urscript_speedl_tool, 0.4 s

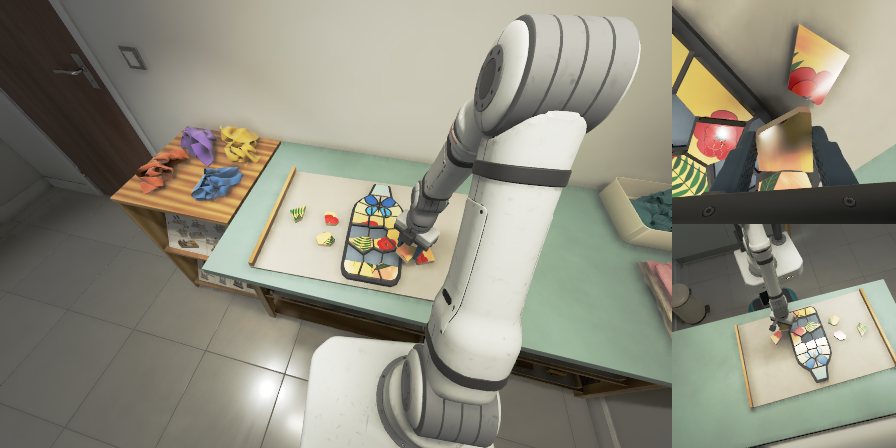R 215 664 428, 0 100 1, 68 0 -73, 47. Base. Camera 739, 0 79 62, 100 0 0

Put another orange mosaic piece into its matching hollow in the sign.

speedl(in_tool([-0.053, -0.062, 0.021, -0.01, -0.02, -1.16]), a=5)
rq_move(187)
set_base([0.000, 0.000, 0.000])
